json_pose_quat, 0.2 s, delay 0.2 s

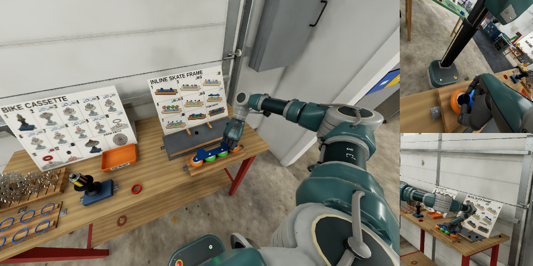R 427 -337 49, 1 1 -100, -66 75 0, 14, tips 17 26 106, 18 67 108, 7 44 74, -10 40 66, -21 39 59. Base. Head -23 48. Camera 126 -36 576, 62 -26 -74, -39 -92 0
{"arm": {"position": [0.427, -0.337, 0.049], "rotation": [0.005, -0.355, 0.935, 0.003], "gripper": 0.014, "thumb": [0.017, 0.026, 0.106], "index": [0.018, 0.067, 0.108], "middle": [0.007, 0.044, 0.074], "ring": [-0.010, 0.040, 0.066], "little": [-0.021, 0.039, 0.059]}, "base": [0.000, 0.000, 0.000], "head": [-0.396, 0.835]}

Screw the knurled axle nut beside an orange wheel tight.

{"arm": {"position": [0.425, -0.337, 0.049], "rotation": [-0.004, -0.656, 0.754, 0.000], "thumb": [0.018, 0.026, 0.106], "index": [0.018, 0.066, 0.108], "little": [-0.021, 0.039, 0.060]}, "head": [-0.394, 0.835]}
